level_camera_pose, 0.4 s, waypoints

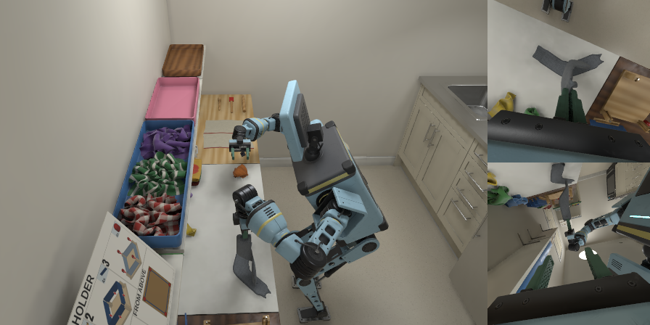R 1 1077 1405, 4 -1 -100, 100 0 4, 60. L 22 1099 931, 1 100 0, 19 0 -98, 4. Base. Camera 1348, 1 62 78, 100 -2 0
R500769601504499400600500504060 L505775483501600500519500402004 B500500500

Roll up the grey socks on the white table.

L503782490500600500522500402005 B500499500
